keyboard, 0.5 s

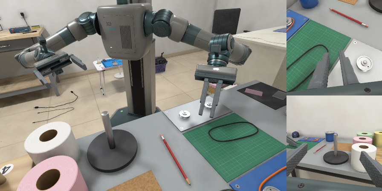R -291 224 519, 68 7 -73, -73 18 -66, 128. L 198 342 417, -31 71 -64, -90 0 44, 24. Camera 391, -3 53 85, 100 5 0

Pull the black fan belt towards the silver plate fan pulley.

L> d1 f21 s36
